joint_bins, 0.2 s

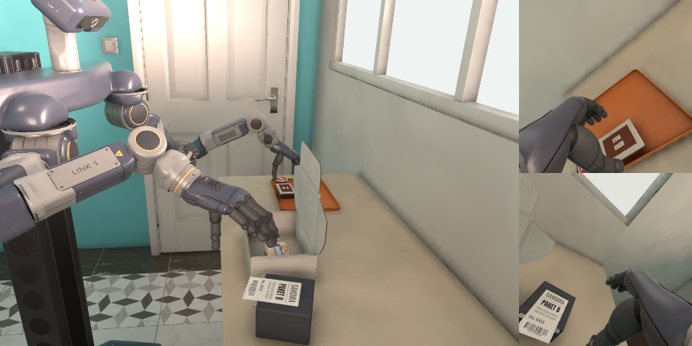R joints 77 88 -78 125 45 -72 63, 489 -298 231, 33 -7 -94, 92 -20 34, 96, tips 15 -12 123, 21 106 124, 4 106 125, -13 107 122, -28 104 102. L joints 58 50 -49 82 35 -77 8, 569 420 78, 1 0 -100, -98 -20 -1, 74, tips 15 -2 125, 21 -91 125, 4 -91 125, -13 -92 122, -27 -93 108. Torso joints 548. Base. Camera 557 -915 599, -6 93 -36, 100 7 2

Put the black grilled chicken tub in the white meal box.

128 128 128 128 128 128 128 255 128 128 128 128 128 128 128 128 128 128 128 128 128 128 128 130 119 125 124 124 138 123 197 128 128 128 128 128 128 128 128 128 128 128 128 128 128 128 128 128 128 128
